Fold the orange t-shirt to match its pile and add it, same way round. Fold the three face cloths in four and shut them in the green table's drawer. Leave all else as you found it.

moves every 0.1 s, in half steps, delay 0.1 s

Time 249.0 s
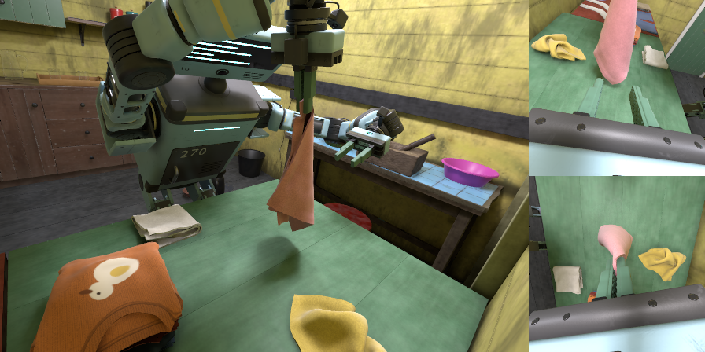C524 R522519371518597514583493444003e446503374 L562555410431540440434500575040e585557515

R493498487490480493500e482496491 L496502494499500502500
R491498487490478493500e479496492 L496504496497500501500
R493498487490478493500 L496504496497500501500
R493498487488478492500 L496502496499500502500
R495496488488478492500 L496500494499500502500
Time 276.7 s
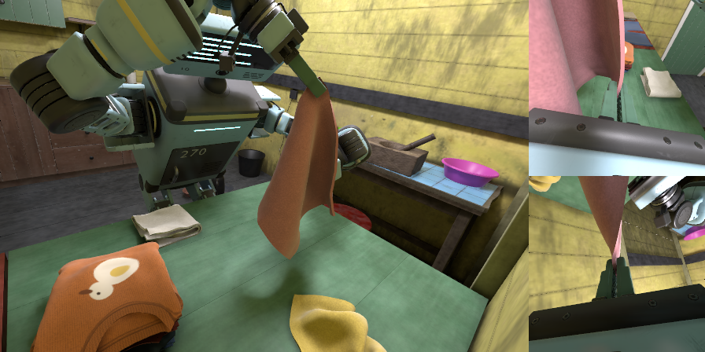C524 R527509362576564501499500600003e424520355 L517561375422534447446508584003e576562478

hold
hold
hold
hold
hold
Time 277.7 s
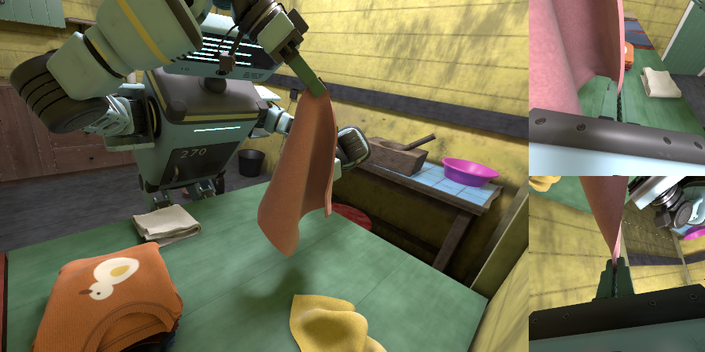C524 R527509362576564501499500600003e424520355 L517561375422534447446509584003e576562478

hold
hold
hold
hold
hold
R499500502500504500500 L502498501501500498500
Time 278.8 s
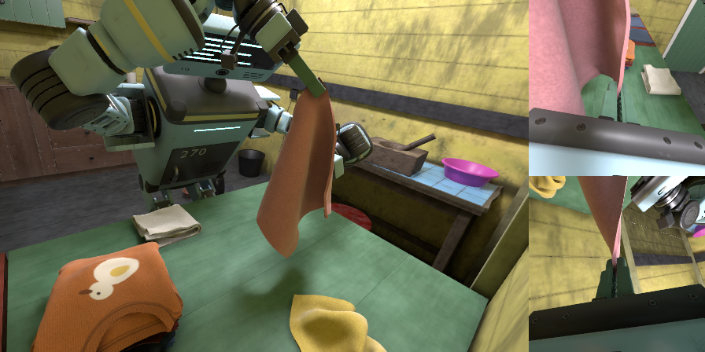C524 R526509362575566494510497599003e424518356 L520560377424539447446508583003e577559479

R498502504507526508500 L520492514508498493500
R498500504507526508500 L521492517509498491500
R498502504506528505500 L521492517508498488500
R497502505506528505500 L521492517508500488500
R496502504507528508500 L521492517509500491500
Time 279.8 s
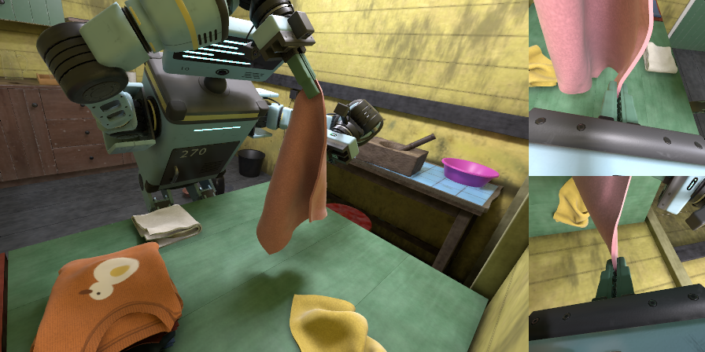C524 R525510365556577470559489580003e431508363 L532556387435559452444505583003e580546485

R496506507520528505500e512484515 L524492523511498487500
R498508508525526504500 L524492523511498487500
R497512510528526503500 L526490524511498487500
R497514510528526503500 L525492526512496486500
R498516513528526503500 L525492526512496486500
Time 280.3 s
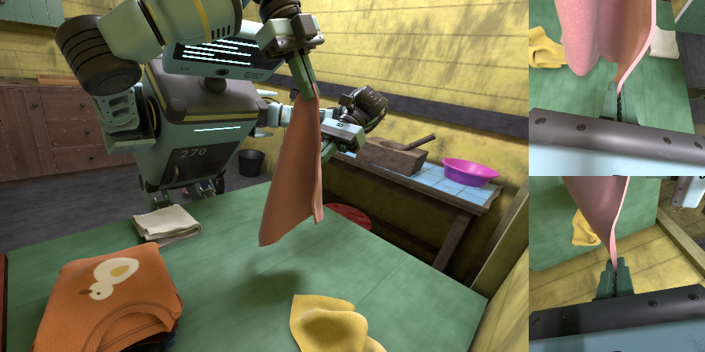C524 R524512367546585473576478561003e435506366 L538553392442569457443504582003e581541488

R497516514528526503500 L524490528511498487500
R496518513528526503500 L526488529513498487500e500470513
R497518514527526505500 L526490529513498487500e498470513
R497518514527526505500 L524490528512498486500e498476508
R497518514528526503500 L522492527511498487500e498478508
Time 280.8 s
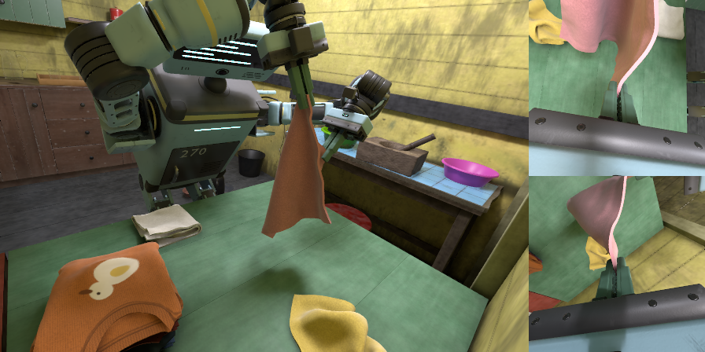C524 R523517371538592487590467530003e438508366 L545550401454581465441502581003e581533492

R497518514528526503500 L521490526511498487500
R497516514525526504500 L519490525512498486500
R497516514520526505500 L519490525511496487500
R497516514513524506500 L517488524510496489500
R498518517510524507500 L517488524510498489500
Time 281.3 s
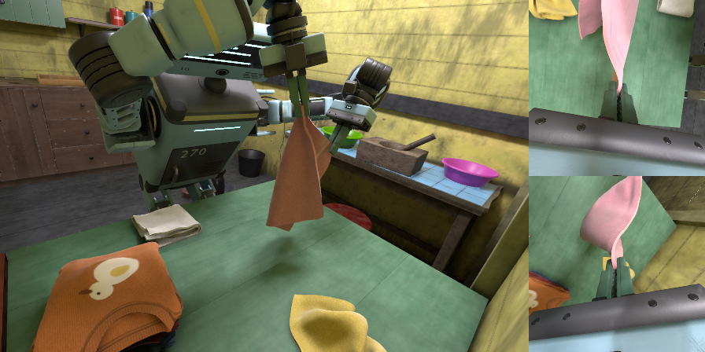C524 R523522375534594499594466502003e439510365 L550548407464589471440501580003e580528493

R498518517510524507500 L515488523510498489500
R496516516508524506500e501496503 L515486523510498489500
R496516516508524506500e499496502 L515486523510498489500
R495516518508524506500e504500502 L513486522510498489500
R497518519510524507500e505502503 L512488521510498489500
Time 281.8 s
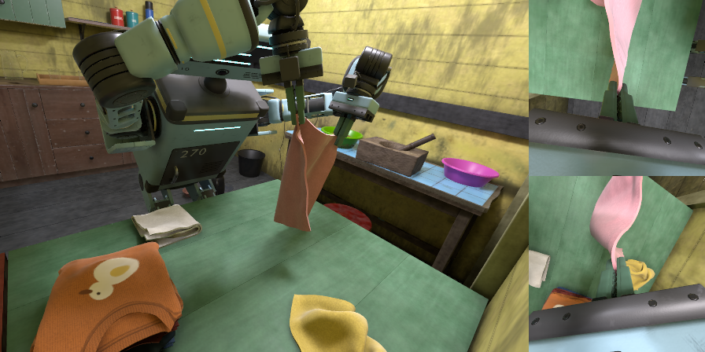C524 R522526379528596500593473477003e440510365 L555544414474594479438501579003e579524495

R498516517510524507500 L512488521510498489500
R499514515508524506500 L512488521510498489500
R498516517508524506500 L510490521510498489500
R496514516510524507500 L509492518508498488500
R497512514508522506500 L508494515507498490500
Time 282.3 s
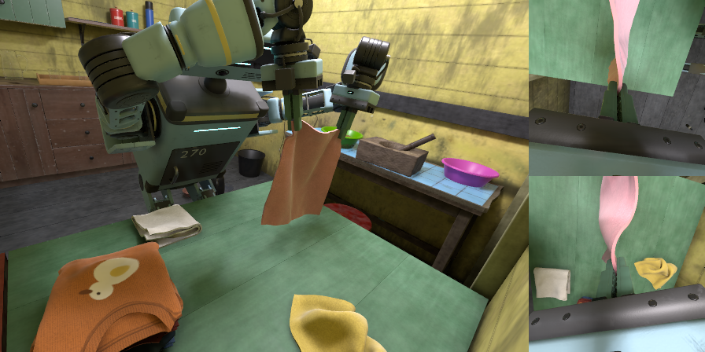C524 R521531384522597502587481454003e442511366 L558541420484598487437500578003e578520496

R498510513504518506500 L506494514506498492500
R498510513500514504500 L505494516503498495500e498488513
R497510514500512504500 L505496516501498494500
R496508513500512504500 L506496514501498494500
R496508512497512505500 L505496512500498496500
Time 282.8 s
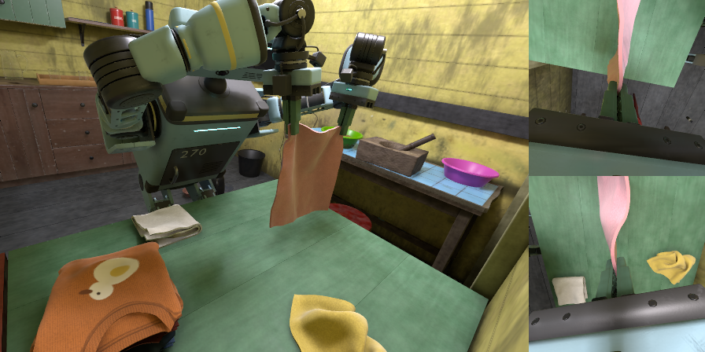C524 R521534388517599502578487439003e443511367 L560539424493599491436502577003e578517498

R497508510497510505500 L505496512500498496500
R499510511499510506500 L506496514501500494500
R498508513500510504500 L504496513501500494500
R497506510498512504500 L504496511500498496500
R497506510498512504500 L502498510500498496500
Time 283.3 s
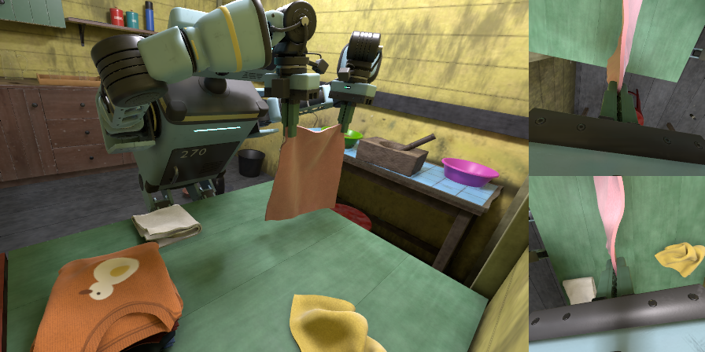C524 R520536391513599499573490432003e445510368 L561538428497600491436505576003e578516501

R497506510498510504500 L502498510501498494500
R498504508498508504500 L501498507501498494500
R499504506500508504500 L502500505500500496500
R498502504500506504500 L500500504499500497500
R499502502499504502500 L501500503
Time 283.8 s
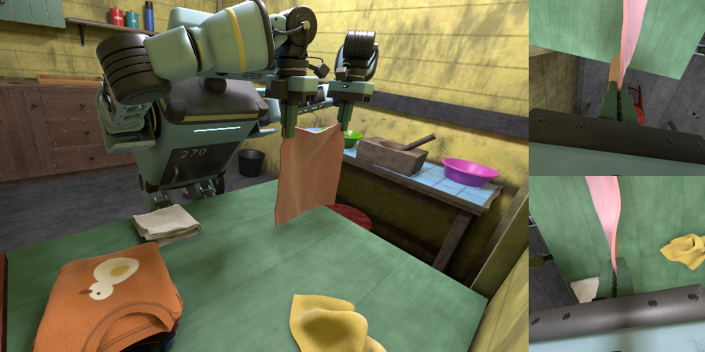C524 R519538393509600496566491425003e447509370 L562538430502600491435508576003e578516502

Re496492503
hold
hold
R500500500
hold
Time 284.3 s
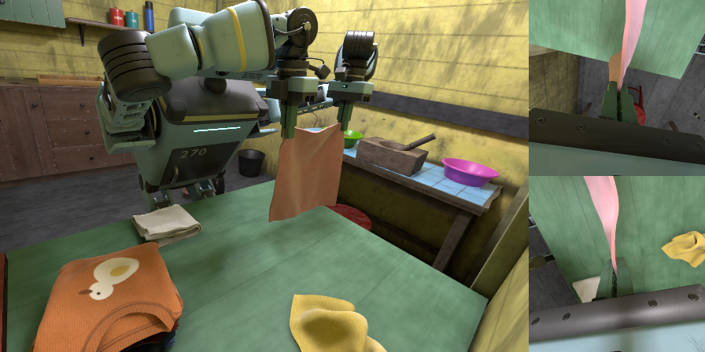C524 R519538394508600496565491425003e446508370 L562538430502600491435508576003e578516503

hold
hold
hold
hold
hold
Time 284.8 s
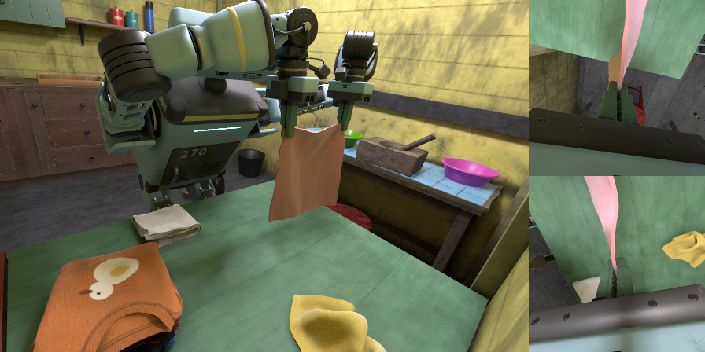C524 R519538394508600496565491425003e446508370 L562538430502600491435508576003e578516503

hold
hold
hold
hold
hold
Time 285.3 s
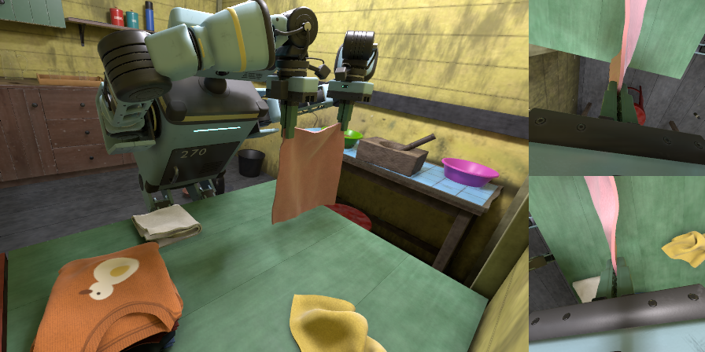C524 R519538394508600496565491425003e446508370 L562538430502600491435508576003e578516503

hold
hold
hold
hold
hold
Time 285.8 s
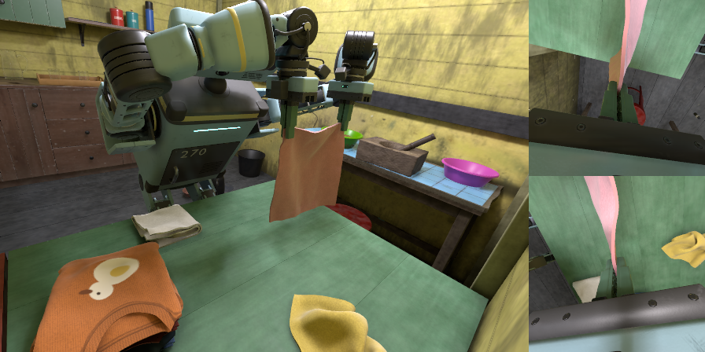C524 R519538394508600496565491425003e446508370 L562538430502600491435508576003e578516503

hold
hold
hold
hold
hold
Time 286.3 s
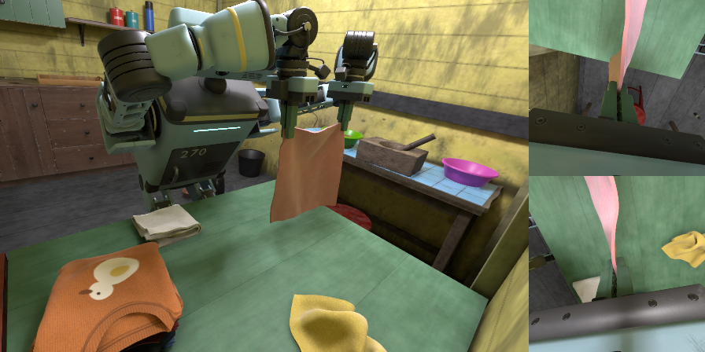C524 R519538394508600496565491425003e446508370 L562538430502600491435508576003e578516503

hold
R498500508 L498500508501498498500
R496502516499500502500 L496500516
R495502524 L496502525501500498500
R495504529499502502500 L496504530501500498500
